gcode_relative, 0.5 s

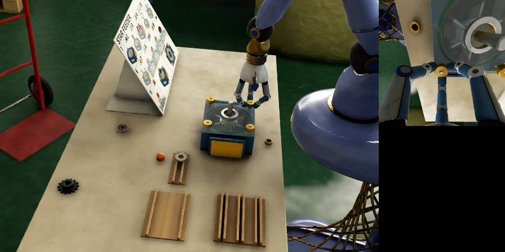R 366 -8 95, 0 1 -100, 95 -30 -1, 20, tips 0 -19 144, 14 10 144, -14 9 144. Base. Camera 186 1270 980, 22 -76 -61, -95 -31 4

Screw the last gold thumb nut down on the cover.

G91 G1 X0.4 Y0.5 Z-0.7 A-0.3 B0.0 C-60.0 S5.0
M100 (index) 1.3 -1.3 0.0
M100 (middle) -0.8 -0.9 1.0
